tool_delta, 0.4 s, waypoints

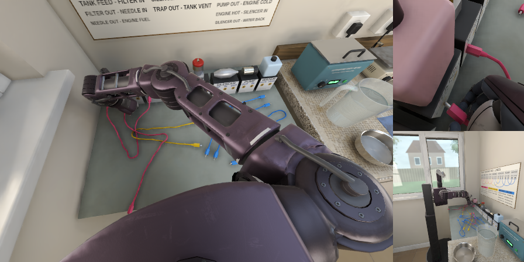R -304 496 386, -53 77 35, 84 54 7, 5, tips 15 27 91, 15 52 91, 5 37 61, -8 34 52, -18 33 48. Base. Head -19 62. Camera 519, 0 88 47, 100 0 0

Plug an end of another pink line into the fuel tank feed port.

R495502498500500500501t500500499i499500501m500500502r500500502l500500502 B500500500 E501500
